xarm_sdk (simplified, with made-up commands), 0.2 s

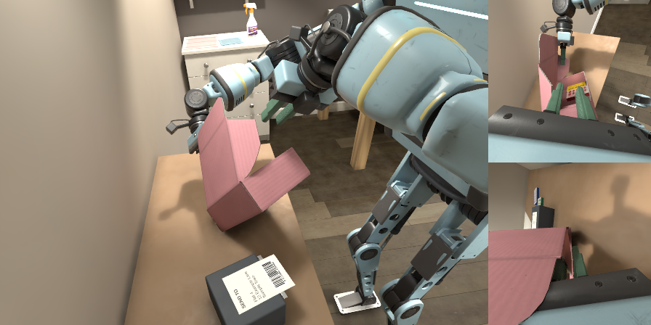R 572 -147 98, 0 82 -57, 49 -49 -72, 12. L 431 -17 302, 40 -49 -78, -91 -9 -41, 24. Base. Camera 584 481 579, -14 -79 -60, -97 22 -6
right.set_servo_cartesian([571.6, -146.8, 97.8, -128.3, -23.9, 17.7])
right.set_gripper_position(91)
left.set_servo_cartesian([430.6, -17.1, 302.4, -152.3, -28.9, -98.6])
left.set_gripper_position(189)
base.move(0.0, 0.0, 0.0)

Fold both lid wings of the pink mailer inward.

right.set_servo_cartesian([570.1, -135.7, 74.4, -131.7, -23.2, 21.0])
right.set_gripper_position(61)
left.set_servo_cartesian([434.8, -28.7, 296.4, -151.2, -27.4, -107.1])
base.move(-0.1, -0.2, 0.0)
